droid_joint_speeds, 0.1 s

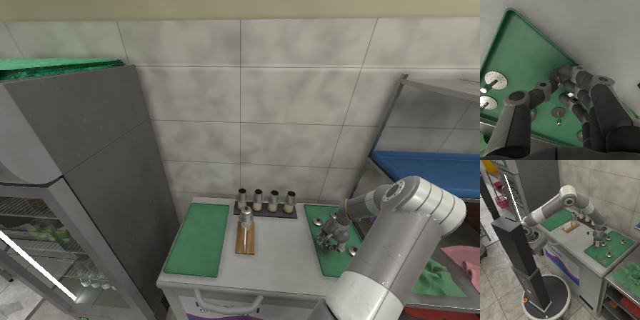R joints 65 50 22 99 -32 40 -61, 463 -408 52, 8 3 -100, 94 33 9, 8, tips 0 -16 176, 30 7 177, 0 16 178, -30 9 177. Torso joints 870. Base. Camera 28 138 901, 83 -17 -54, -20 -98 0

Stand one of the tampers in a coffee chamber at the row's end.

[0.02, -0.04, 0.01, 0.02, 0.01, 0.02, -0.02, 1.00, 0.000, 0.000, 0.000, 0.000, 0.000, 0.000, 0.000, 0.000, 0.000, 0.000, 0.000, 0.000, 0.001, 0.000, 0.000, 0.00]
